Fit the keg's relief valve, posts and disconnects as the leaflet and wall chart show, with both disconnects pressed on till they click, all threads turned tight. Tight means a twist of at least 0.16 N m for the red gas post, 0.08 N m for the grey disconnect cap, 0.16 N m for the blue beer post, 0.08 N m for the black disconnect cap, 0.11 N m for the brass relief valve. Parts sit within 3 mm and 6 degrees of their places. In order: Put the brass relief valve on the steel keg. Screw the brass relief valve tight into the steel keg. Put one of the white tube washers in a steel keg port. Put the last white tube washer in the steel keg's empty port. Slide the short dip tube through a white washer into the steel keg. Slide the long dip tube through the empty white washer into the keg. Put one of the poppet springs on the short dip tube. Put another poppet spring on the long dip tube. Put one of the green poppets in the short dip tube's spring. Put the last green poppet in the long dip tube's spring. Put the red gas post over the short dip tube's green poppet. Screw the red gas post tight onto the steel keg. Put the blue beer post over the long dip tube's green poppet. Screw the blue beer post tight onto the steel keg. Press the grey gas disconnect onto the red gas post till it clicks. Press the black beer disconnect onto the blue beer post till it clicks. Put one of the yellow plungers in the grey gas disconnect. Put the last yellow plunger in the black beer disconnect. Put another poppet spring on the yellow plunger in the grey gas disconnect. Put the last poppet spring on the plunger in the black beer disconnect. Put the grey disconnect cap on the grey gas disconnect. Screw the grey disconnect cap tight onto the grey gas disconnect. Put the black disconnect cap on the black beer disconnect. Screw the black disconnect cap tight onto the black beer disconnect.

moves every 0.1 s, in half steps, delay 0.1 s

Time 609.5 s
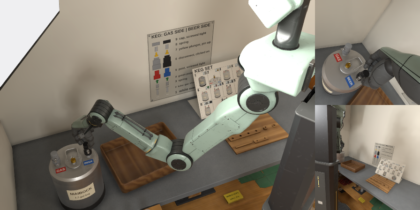C540 R416760501500600500420500560031t519530649i531580650m509580649r487550569e514746469

R500500503497422500500t500501500r500499507
R500500503497422500500r500499505
R501500501499422501500m499500501r500499503
R501500501497420500500r500500502
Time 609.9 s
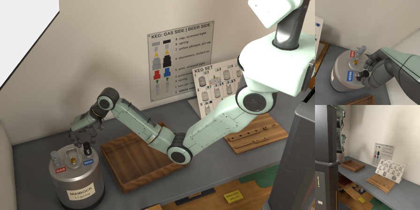C540 R415760501500600500400500504031t519531649i531580650m509581649r487549577e515745477

R500500500499420499500
R499500501499420499500r500500501
R500500503497422500500
R501498501497422500500
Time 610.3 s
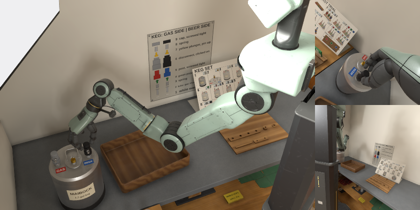C540 R415760501500600501416501445031t519531649i531581650m508581650r487549579e508737486

R501498501499426499500t500503500i500499500m500498500
R500498500499452499500t500506500i500495500m500494500
R500498500499480499500t500506500
Rt500501499i500495500m500494499
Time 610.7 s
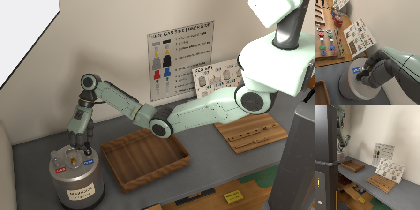C540 R415760501500600500454500411026t519533649i531579650m508579650r487548580e499725493

Rt500500499i500495500m500494499
R501500499500500500500t500504499i499499500m500499499
Rt501510498i499499499m500498499r500500498
R501500501500504500500t501515497i499497498m500496498r500500496
